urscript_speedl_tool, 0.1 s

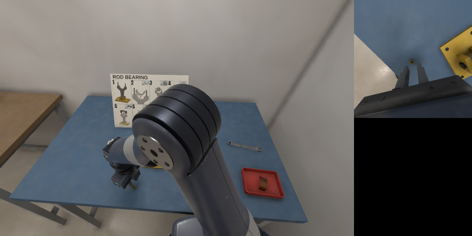R -180 639 265, 1 100 -1, 41 1 91, 22. Base. Head 2 45. Camera 692, 0 71 70, 100 0 0

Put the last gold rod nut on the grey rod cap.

speedl(in_tool([0.001, 0.005, 0.026, 0.00, 0.00, 0.00]), a=5)
rq_move(203)
set_base([0.000, 0.000, 0.00])
set_head([0.00, 0.00])
